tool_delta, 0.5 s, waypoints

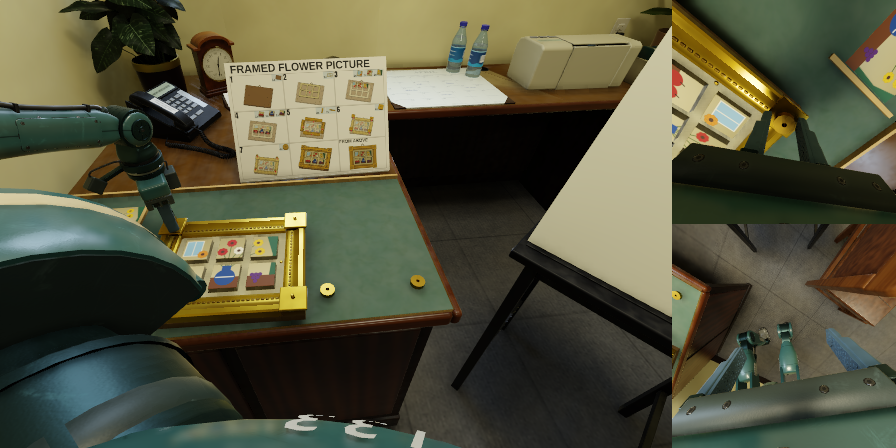R 355 226 79, 0 100 0, 80 0 -61, 110. L -348 456 501, 0 100 -1, -53 0 85, 34. Base. Head 37 43. Camera 1273, 0 68 73, 100 0 0

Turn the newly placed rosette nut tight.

R500500500 L500499500500500571466 B500500500 E499500
